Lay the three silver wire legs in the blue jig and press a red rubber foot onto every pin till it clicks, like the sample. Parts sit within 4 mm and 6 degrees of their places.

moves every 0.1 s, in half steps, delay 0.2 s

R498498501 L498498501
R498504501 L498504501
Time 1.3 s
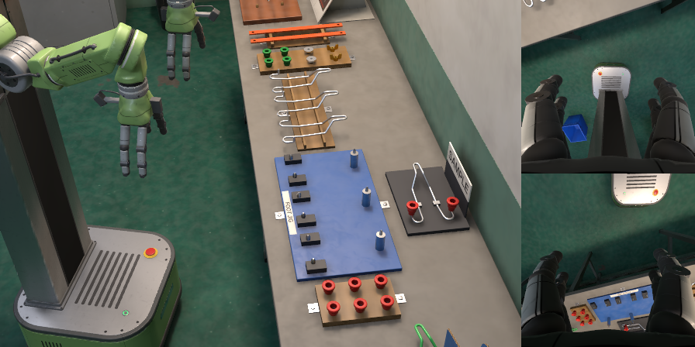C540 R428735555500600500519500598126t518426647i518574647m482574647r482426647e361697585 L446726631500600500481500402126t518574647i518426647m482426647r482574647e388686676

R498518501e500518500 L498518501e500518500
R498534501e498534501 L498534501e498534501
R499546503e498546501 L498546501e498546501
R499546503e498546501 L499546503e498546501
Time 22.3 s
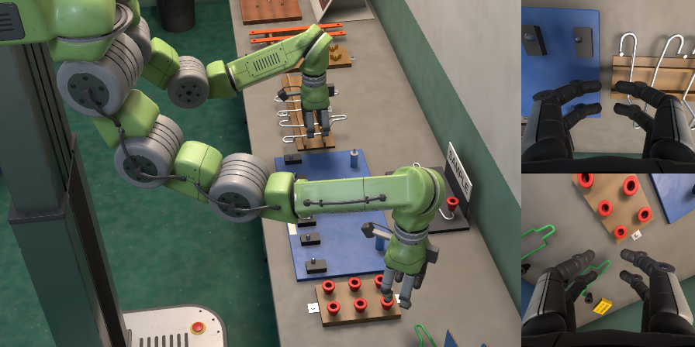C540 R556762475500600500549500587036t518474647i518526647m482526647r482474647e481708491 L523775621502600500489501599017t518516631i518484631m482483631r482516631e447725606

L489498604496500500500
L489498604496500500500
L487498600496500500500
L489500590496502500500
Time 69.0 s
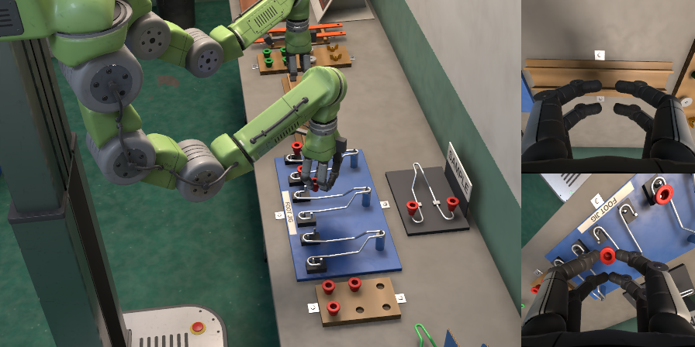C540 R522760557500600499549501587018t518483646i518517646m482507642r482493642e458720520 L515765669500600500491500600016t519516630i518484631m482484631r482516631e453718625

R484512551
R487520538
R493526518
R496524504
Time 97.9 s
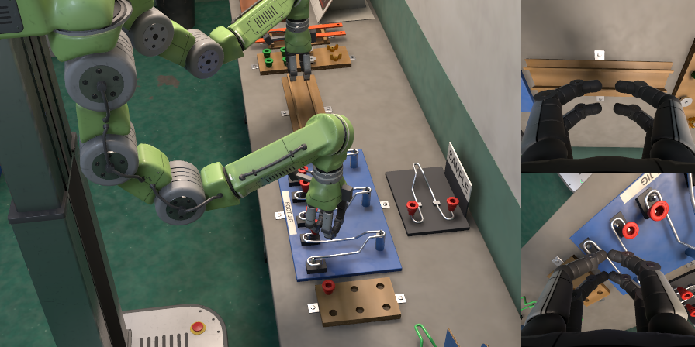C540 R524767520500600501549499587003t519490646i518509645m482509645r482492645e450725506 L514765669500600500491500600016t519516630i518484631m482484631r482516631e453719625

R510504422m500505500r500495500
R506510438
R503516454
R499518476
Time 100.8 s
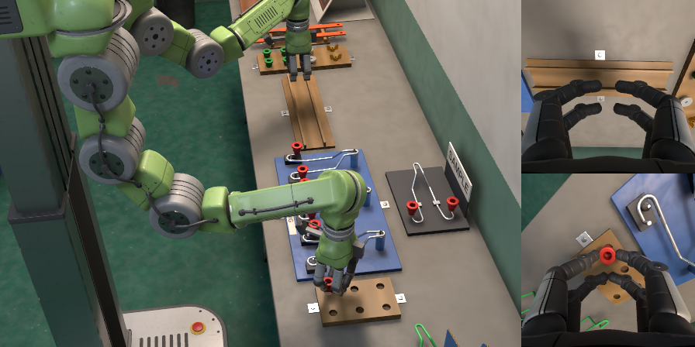C540 R527777495500600500549500587019t519482646i518517646m482507642r482493642e450726500 L515765669500600500491500600016t519516630i518484631m482484631r482516631e453719625

R491430546
R486462574e497480518 Le502502500
R486494570e495490518
R490518550e496506512
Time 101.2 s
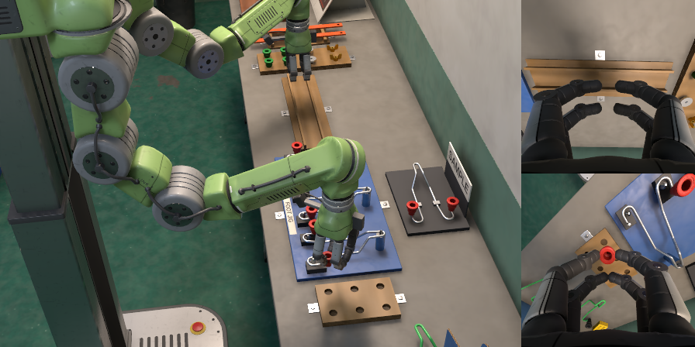C540 R526762500500600500549500587019t519482646i518517646m482507642r482493642e452722501 L515765669500600500491500600016t519516630i518484631m482484631r482516631e453719625

R495528524e496512506 Le498496498
R498526506e496510502
R498516500
hold
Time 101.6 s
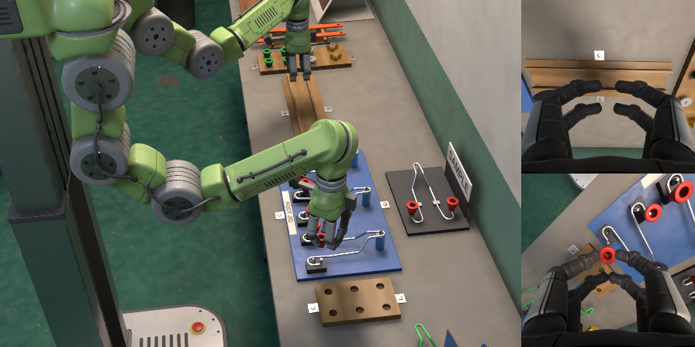C540 R524764511500600499549501587019t519482646i518517646m482507642r482493642e450722504 L515766669500600500491500600016t519516630i518484631m482484631r482516631e453719626

hold
hold
hold
hold
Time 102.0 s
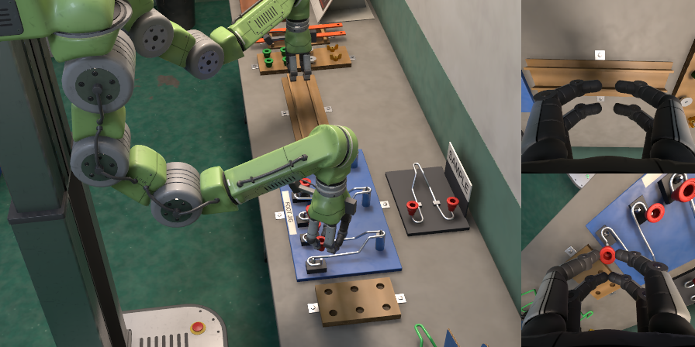C540 R524766512500600500549500587019t519482646i518517646m482507642r482493642e450723504 L515765669500600500491500600016t519516630i518484631m482484631r482516631e453719626

hold
R498514496
R498528496
R498530498
R498524498
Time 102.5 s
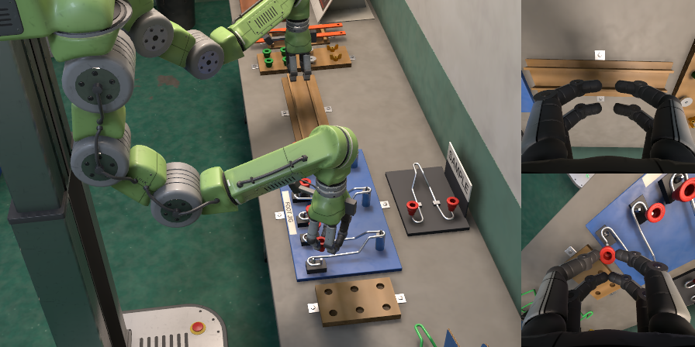C540 R524767511500600500549500587019t519482646i518517646m482507642r482493642e449724504 L515765669500600500491500600016t519516630i518484631m482484631r482516631e453719626

R498518498
R498514500
R498508500
hold
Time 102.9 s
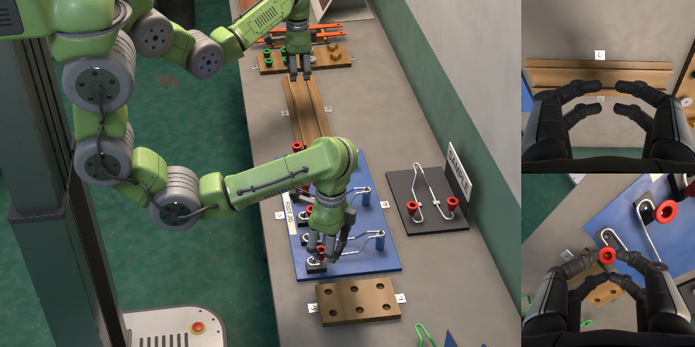C540 R524774511500600500549500587021t519481646i518518647m482507642r482493642e449726504 L515765669500600500491500600016t519516630i518484631m482484631r482516631e453719626

R498500498
hold
R498500498
R498508498
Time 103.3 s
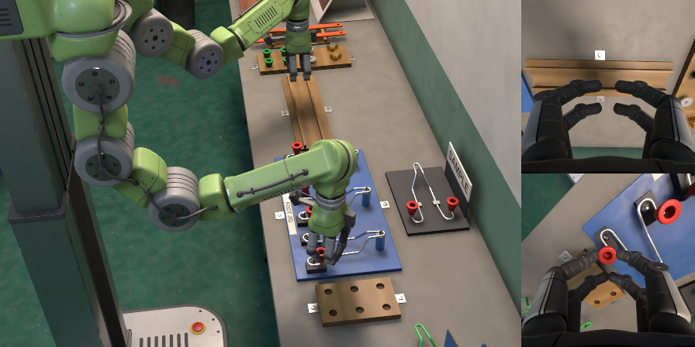C540 R524774511500600500549500587021t519481647i518518647m482507642r482493642e448726504 L515765669500600500491500600016t519516630i518484631m482484631r482516631e453719626

R498518498t500507498i500489497m500499500r500501500
R498514498t500502499i500496499
R498506498t500499500i500501500m500501500r500499500
R498504498t500499500
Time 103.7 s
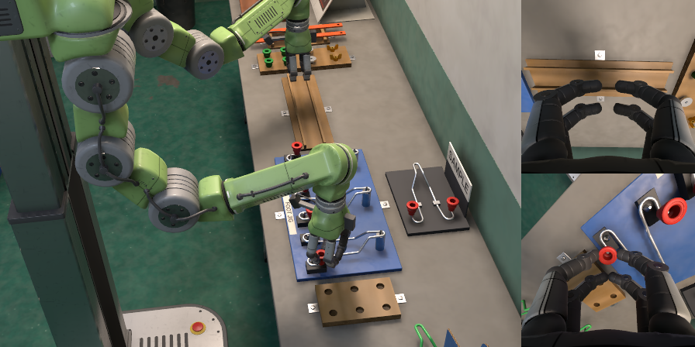C540 R524776511500600500549500587022t519481647i518519647m482507643r482493643e448726504 L515765669500600500491500600016t519516630i518484631m482484631r482516631e453719626

R498500498t500498500i500502500m500502500r500498500
R498494498t500498500i500502500m500503500r500497500
R498492500t500495500i500505500m500509501r500491501
R498486500t500497500i500504500m500512503r500489503
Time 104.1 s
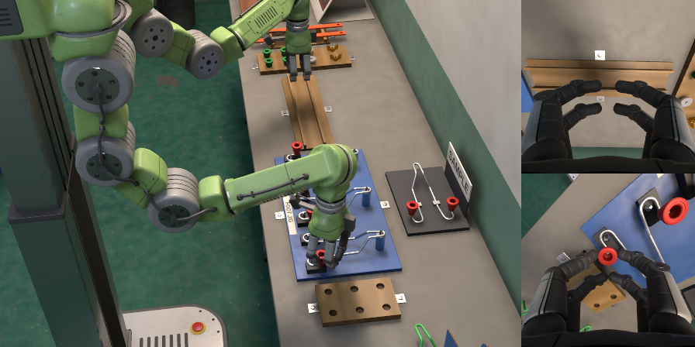C540 R524777511500600500549500587026t519479647i518521647m482508643r482491643e448727504 L515765669500600500491500600016t519516630i518484631m482484631r482516631e453719626

R498480498t500504500i500496500m500504504r500496504
R498480498t500505500m500501503r500499503
R498482498t500505500
R500486498t500505500i500494499m500495500r500504500
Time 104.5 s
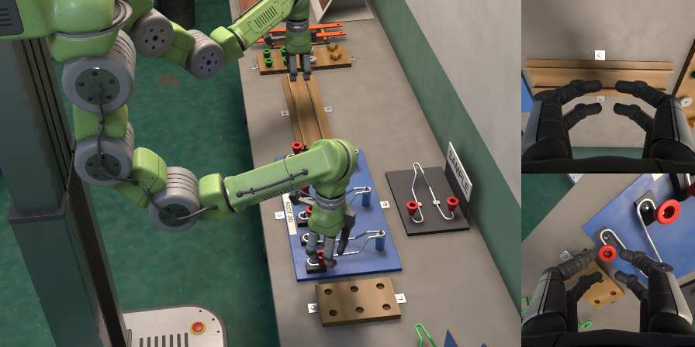C540 R524774511500600500549500587028t519478647i518522647m482517646r482483646e448726504 L515765669500600500491500600016t519516630i518484631m482484631r482516631e453719626

R500490498t500505500i500494499m500495500r500505500
Rt500505500i500494500m500495500r500505500
R498500498t500505500i500495500m500496500r500505500
R498502498t500505500i500495500r500503500
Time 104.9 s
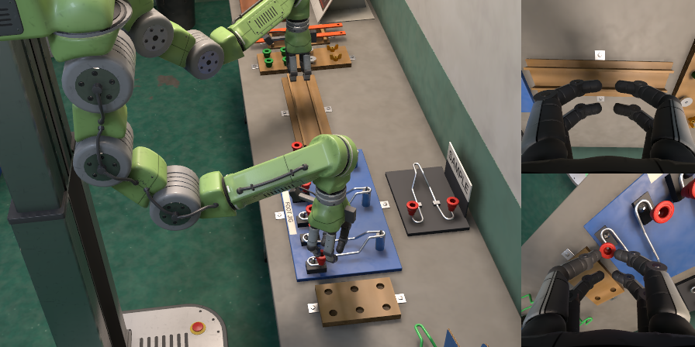C540 R524771511500600500549500587015t519484647i518515646m482513647r482487647e449725504 L515765669500600500491500600016t519516630i518484631m482484631r482516631e453719626

R498504500t500502499i500497499m500497499r500503499
R498504500t500505498i500492497m500492497r500508497
R498504498t500501499i500498499m500498499r500502499
R498506498t500504499i500495498m500495498r500505498
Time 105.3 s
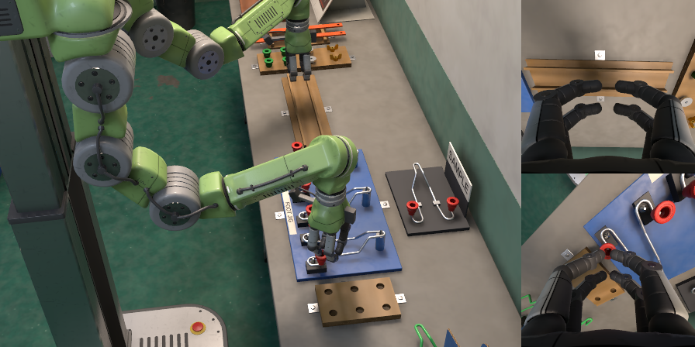C540 R524772511500600500549500587005t519489646i518510646m482509646r482491646e449725504 L515765669500600500491500600016t519516630i518484631m482484631r482516631e453719626

R498510500t500506498i500492497m500491496r500509496
R496518498t500507497i500490496m500489495r500511495
R492524498
R488530498t500496503i500504503m500504502r500496502
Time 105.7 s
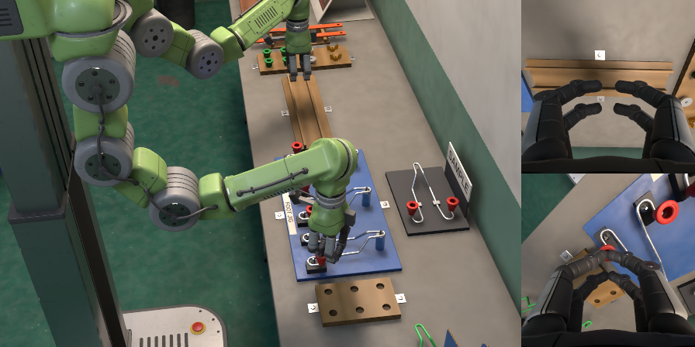C540 R524774511500600500549500587000t519493645i518505644m482506645r482494645e449726504 L515765669500600500491500600016t519516630i518484631m482484631r482516631e453719626

R486538498t500497502i500501501m500499500r500501500
Rt500500501i500496499m500494498r500506498
R486540498t500503499i500491497m500488494r500512494
Rt500503500r500511495
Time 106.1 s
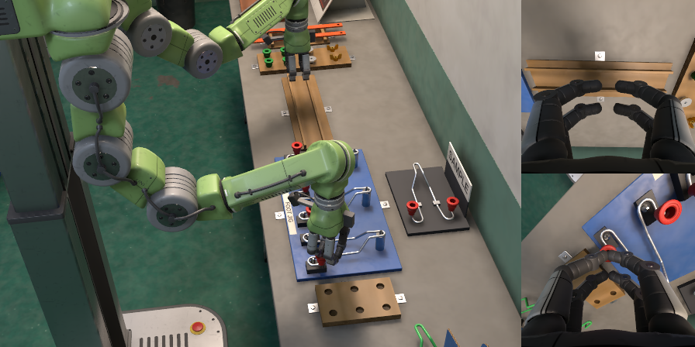C540 R524774511501600500549499587000t518494643i518506644m482507646r482493646e448726504 L514765669500600500491500600016t519516630i518484631m482484631r482516631e453719626

Rm500490495
R488534498
R492514498
R496486496
R499450484
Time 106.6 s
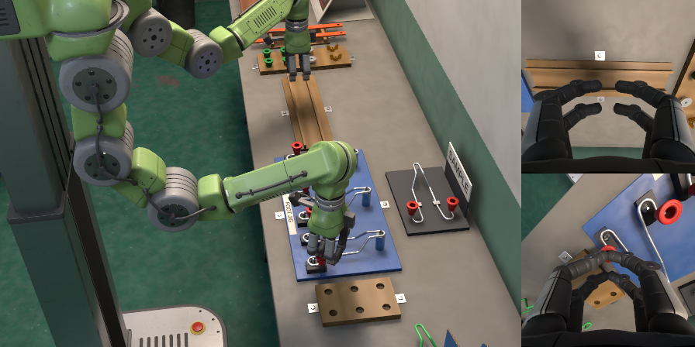C540 R524775511500600501549500587000t518494643i518505643m482506645r482494645e449726504 L514765669500600500491500600016t519516630i518484631m482484631r482516631e453719626

R499418466t500505498
R494430436t500498502i500505502m500504501r500496501
R494462428
R497488458
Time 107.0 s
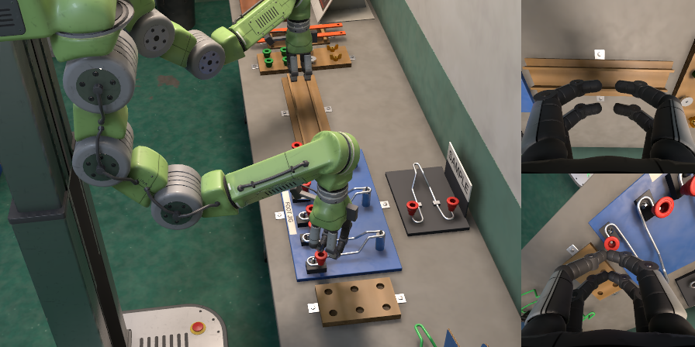C540 R524763506500600500549500587000t518493645i518505644m482506645r482494645e450722502 L515765669500600500491500600016t519516630i518484631m482484631r482516631e453719626

R500498488
hold
hold
hold
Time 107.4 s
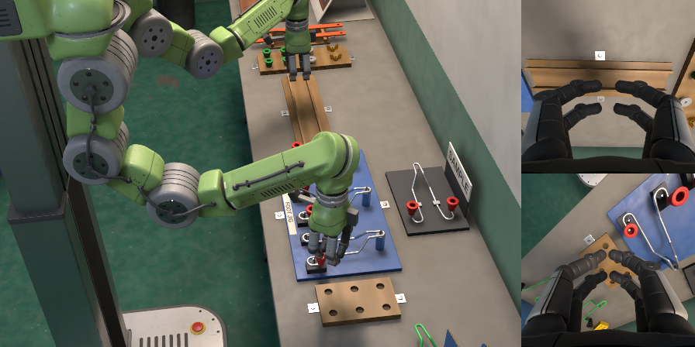C540 R523760498500600500549500587002t518491647i518509646m482509646r482491646e450721501 L514765669500600500491500600016t519516630i518484631m482484631r482516631e453719626

R495496482t500499500i500502501m500502501r500499501
R495494462t500493500i500507501m500507501r500493501
R497496454t500487500i500513500m500513500r500488500
R497496456t500483500i500517500m500517500r500483500
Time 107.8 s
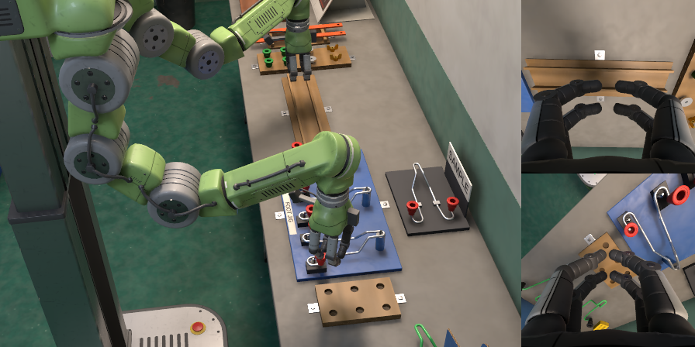C540 R524760497500600500549500587003t518490647i518509646m482510646r482490646e450721501 L515765669500600500491500600016t519516630i518484631m482484631r482516631e453719626

R499496472
hold
hold
hold
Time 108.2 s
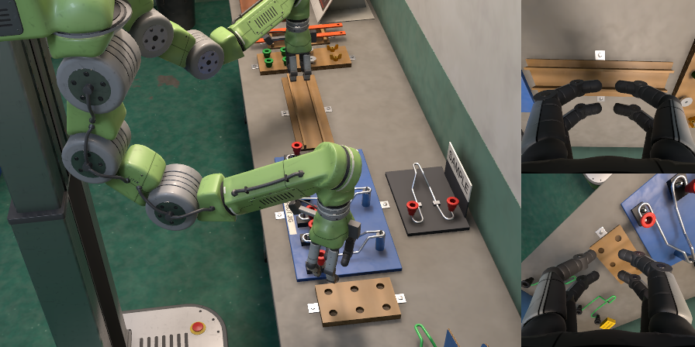C540 R523759489500600500549500587034t518474647i518525647m482525647r482475647e450720499 L515765668500600500491500600016t519516630i518484631m482484631r482516631e453719626

hold
hold
hold
R498500500
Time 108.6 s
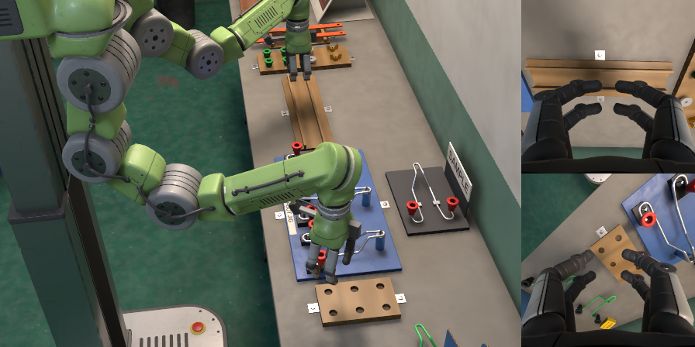C540 R523759489500600500549500587040t518472647i518528647m482528647r482472647e450720499 L515765669500600500491500600016t519516630i518484631m482484631r482516631e453719626

hold
hold
hold
hold
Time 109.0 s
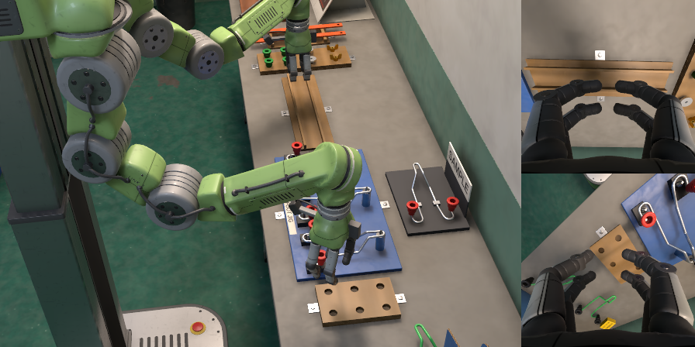C540 R523759489500600500549500587040t518472647i518528647m482528647r482472647e450720499 L515765669500600500491500600016t519516630i518484631m482484631r482516631e453719626

hold
hold
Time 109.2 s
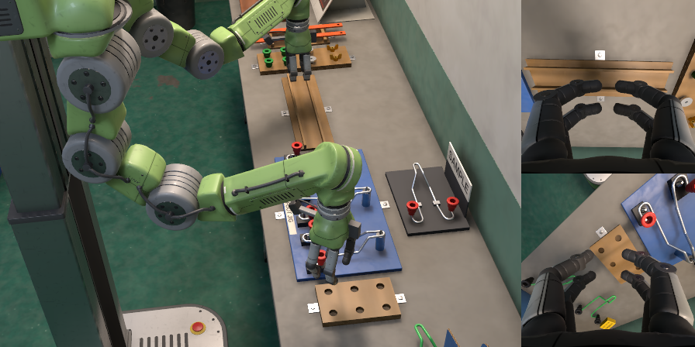C540 R523759489500600500549500587040t518472647i518528647m482528647r482472647e450720499 L515765669500600500491500600016t519516630i518484631m482484631r482516631e453719626

hold
hold
hold
hold
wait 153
done
